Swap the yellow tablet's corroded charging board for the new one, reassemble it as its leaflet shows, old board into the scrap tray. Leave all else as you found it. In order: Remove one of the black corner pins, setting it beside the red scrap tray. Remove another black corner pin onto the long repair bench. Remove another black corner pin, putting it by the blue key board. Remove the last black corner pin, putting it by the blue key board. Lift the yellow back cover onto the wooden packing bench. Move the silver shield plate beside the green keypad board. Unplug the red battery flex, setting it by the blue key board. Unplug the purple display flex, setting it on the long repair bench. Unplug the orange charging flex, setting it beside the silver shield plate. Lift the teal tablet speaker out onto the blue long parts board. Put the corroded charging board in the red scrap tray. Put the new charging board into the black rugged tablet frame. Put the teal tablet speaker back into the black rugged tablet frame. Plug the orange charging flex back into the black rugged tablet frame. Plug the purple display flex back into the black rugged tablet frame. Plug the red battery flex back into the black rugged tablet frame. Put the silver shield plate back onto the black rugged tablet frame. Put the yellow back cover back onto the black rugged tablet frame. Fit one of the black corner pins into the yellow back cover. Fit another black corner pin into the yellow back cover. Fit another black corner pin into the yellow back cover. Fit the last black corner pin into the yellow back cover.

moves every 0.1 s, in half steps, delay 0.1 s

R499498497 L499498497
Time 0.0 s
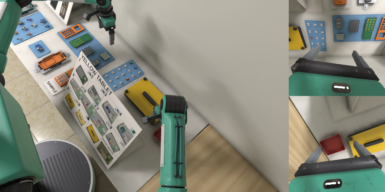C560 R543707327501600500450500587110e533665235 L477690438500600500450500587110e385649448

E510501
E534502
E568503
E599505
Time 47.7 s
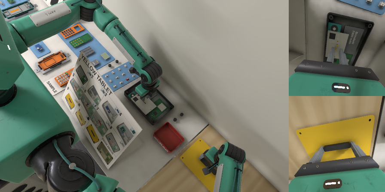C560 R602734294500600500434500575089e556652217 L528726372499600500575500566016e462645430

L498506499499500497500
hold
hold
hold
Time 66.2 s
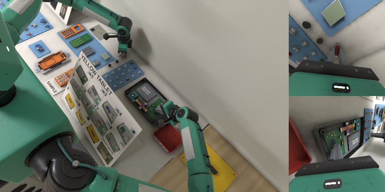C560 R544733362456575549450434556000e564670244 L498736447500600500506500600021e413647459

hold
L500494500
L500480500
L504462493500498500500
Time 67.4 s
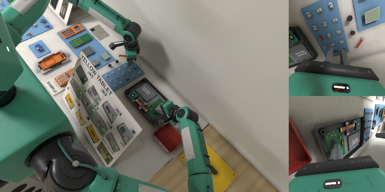C560 R544733362456575549450434556000e564670244 L510722416500600500475500597023e430640453

L539500400500472500500e575504461
L541500401500472500500e571506459
L540500403498472499500e573504453
L540500403498472499500
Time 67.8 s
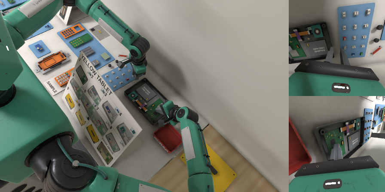C560 R544733362456575549450434556000e564670244 L518722397500600501458499591023e446641444

L541498401500472500500
L538500406500472500500
L535506411498472499500e559510445
L528514430498478499500e548512452
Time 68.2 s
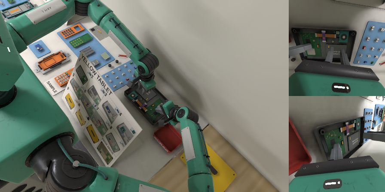C560 R544733362456575550450434556000e564670244 L526723376500600500439500580023e460643432

L517526461e530516469
L504530486500498500500
L500518500
hold
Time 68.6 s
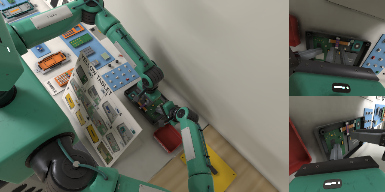C560 R544733362456575550450434556000e564670244 L529728369500600500434500575023e464645427

hold
hold
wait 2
L500510500
L498522499
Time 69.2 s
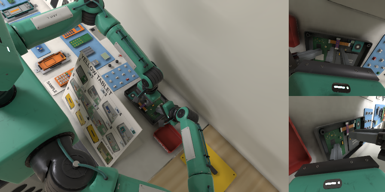C560 R545733362456575550450434556000e564670244 L530729369500600500434500575023e464646427

L498526499
L500520500
L500514500
L499510502
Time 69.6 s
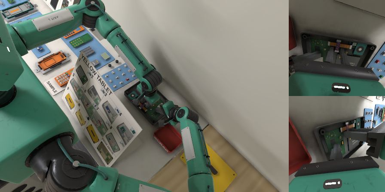C560 R545733362456575550450434556000e564670244 L530733368500600500434500575023e464649426

hold
hold
L500500500498500499477
hold
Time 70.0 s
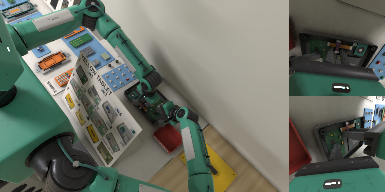C560 R545733362456575550450434556000e564670244 L530734368500600500434500575015e464649427

L499500502500500500500
hold
hold
hold
L500494500
